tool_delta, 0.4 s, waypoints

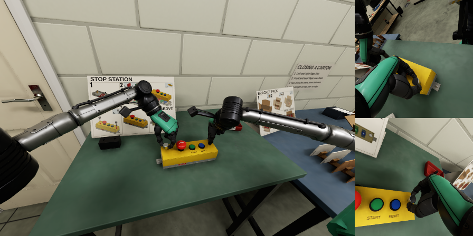R 158 339 380, 0 100 0, 21 0 98, 10, tips 16 29 124, 16 63 125, 7 44 63, -10 41 56, -22 41 51. L -26 337 336, 0 100 1, -92 0 38, 10, tips 17 -29 125, 16 -63 125, 6 -45 63, -10 -42 56, -22 -41 51. Base. Camera 1297, 3 53 85, 100 -5 0

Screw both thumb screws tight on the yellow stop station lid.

R499501500500500407504t499498499i500503500m500501500r500500501l501500500 L501500500500501407507t500505499i500495500m500501504r500501503l500500500 B500500500
